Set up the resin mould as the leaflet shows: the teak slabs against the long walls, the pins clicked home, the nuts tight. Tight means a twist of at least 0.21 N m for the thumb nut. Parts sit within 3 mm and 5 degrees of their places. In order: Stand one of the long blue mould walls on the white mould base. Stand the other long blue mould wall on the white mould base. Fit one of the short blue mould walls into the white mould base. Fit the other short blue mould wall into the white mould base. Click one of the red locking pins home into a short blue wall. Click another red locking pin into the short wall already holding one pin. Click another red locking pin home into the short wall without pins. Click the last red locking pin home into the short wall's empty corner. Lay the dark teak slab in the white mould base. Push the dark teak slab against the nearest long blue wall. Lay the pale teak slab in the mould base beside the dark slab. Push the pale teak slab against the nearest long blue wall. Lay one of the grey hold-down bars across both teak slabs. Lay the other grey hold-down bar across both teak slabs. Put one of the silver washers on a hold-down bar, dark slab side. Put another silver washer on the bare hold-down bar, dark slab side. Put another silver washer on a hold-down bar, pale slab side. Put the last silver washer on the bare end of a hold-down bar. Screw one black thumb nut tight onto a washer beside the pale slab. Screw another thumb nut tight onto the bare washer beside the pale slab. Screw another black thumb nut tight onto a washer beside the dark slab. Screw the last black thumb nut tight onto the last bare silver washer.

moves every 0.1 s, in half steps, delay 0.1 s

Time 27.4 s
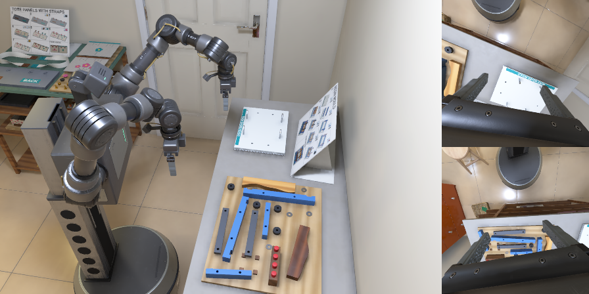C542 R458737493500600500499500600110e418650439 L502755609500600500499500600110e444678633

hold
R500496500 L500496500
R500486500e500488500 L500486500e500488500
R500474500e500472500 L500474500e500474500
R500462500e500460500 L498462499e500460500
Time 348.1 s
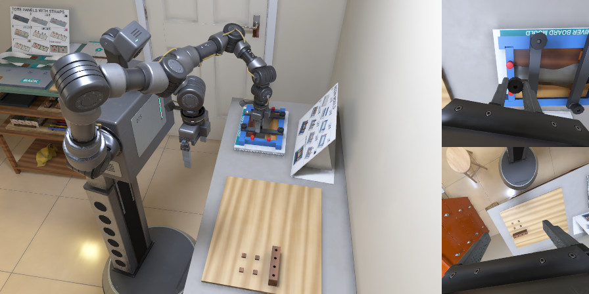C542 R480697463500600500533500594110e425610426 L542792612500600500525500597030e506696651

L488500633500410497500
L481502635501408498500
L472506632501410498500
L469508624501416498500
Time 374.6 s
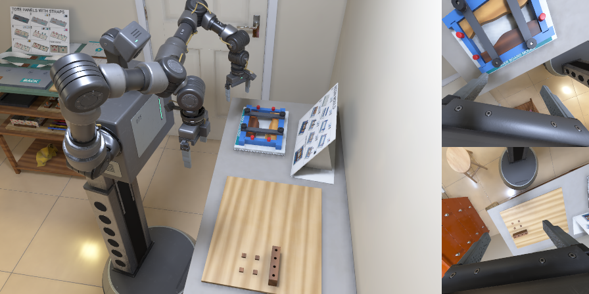C542 R480697463500600500533500594110e425610426 L517770642500600500422500438110e469674668

hold
hold
hold
hold
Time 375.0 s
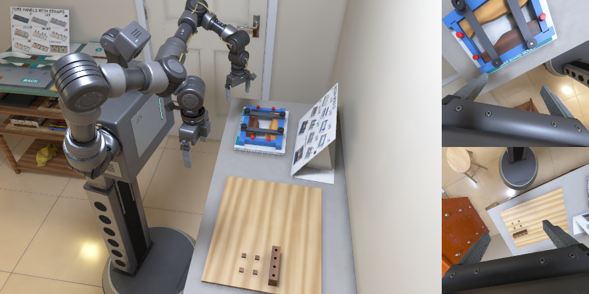C542 R480697463500600500533500594110e425610426 L517770642500600500422500438110e469674668

hold
hold
hold
hold
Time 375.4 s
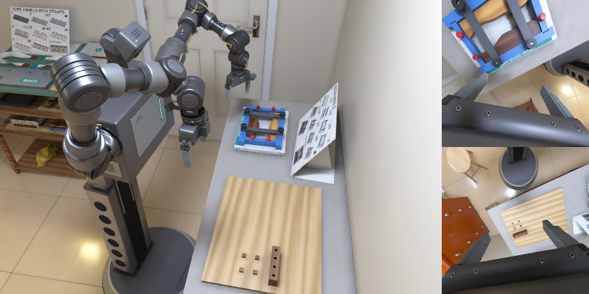C542 R480697463500600500533500594110e425610426 L517770642500600500422500438110e469674668

done
